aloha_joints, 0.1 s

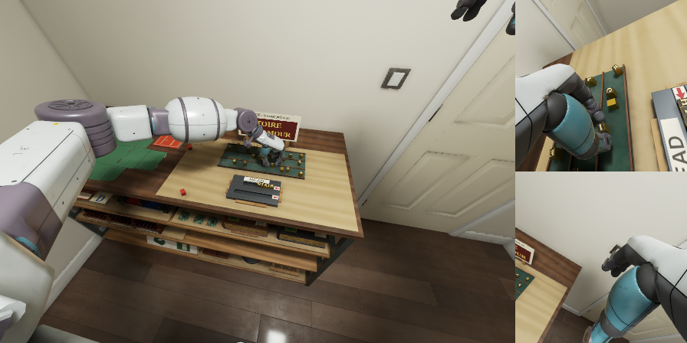R joints 113 56 -55 108 -102 105 -134, 630 -288 584, 0 0 -100, 100 0 0, 119, tips 21 -14 152, 30 130 154, 6 130 155. L joints 95 40 -98 88 100 -41 -29, 741 69 48, 0 -1 -100, -36 93 -1, 10, tips 21 -37 153, 23 -79 155, 8 -54 93. Torso joints 531. Base. Head 12 47. Camera 153 17 626, 66 14 -74, 20 -98 0
[1.651, 0.691, -1.708, 1.533, 1.749, -0.712, -0.507, 0.08, 0.021, -0.037, 0.153, 0.023, -0.079, 0.155, 0.008, -0.054, 0.093, 1.981, 0.981, -0.955, 1.890, -1.775, 1.827, -2.346, 1.00, 0.021, -0.014, 0.152, 0.030, 0.130, 0.154, 0.006, 0.130, 0.155, 0.531, 0.000, 0.000, 0.000, 0.203, 0.826]

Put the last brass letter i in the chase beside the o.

[1.651, 0.691, -1.709, 1.534, 1.749, -0.712, -0.507, 0.08, 0.021, -0.038, 0.153, 0.023, -0.079, 0.154, 0.009, -0.054, 0.093, 1.981, 0.981, -0.955, 1.890, -1.775, 1.827, -2.345, 1.00, 0.021, -0.014, 0.152, 0.030, 0.130, 0.154, 0.006, 0.130, 0.155, 0.531, 0.000, 0.000, 0.000, 0.203, 0.826]
